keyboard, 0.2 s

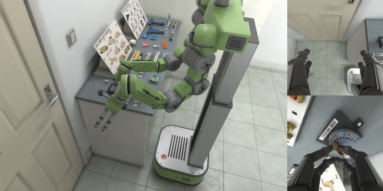R -152 1032 1140, -28 88 39, -89 -9 -45, 7, tips 19 -10 146, 18 13 146, -18 5 146, -18 -6 145. L -148 787 638, -44 89 12, 26 0 97, 126, tips 18 74 147, 18 -74 147, -18 -74 147, -18 74 147. Base. Camera 1085, 2 71 70, 100 -3 0

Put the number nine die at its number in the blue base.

R> f4 x7
